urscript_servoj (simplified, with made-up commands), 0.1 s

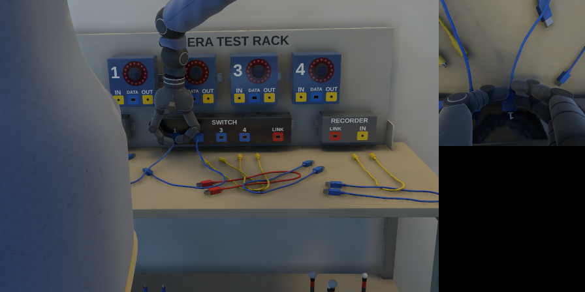R joints 94 28 -119 73 -56 7 54, 965 -229 849, 15 7 -99, 11 99 9, 6, tips 0 -17 159, 15 8 160, -15 15 161. Torso joints 755. Camera -500 -284 1294, 95 -5 -30, -6 -100 -3
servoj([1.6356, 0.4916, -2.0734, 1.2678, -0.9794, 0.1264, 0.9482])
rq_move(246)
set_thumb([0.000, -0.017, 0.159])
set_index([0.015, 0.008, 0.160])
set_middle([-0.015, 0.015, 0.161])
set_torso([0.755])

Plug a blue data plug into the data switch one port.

servoj([1.6321, 0.4807, -2.0740, 1.2386, -0.9785, 0.1390, 0.9341])
rq_move(255)
set_thumb([0.000, 0.003, 0.147])
set_index([0.015, -0.008, 0.151])
set_middle([-0.015, -0.002, 0.152])
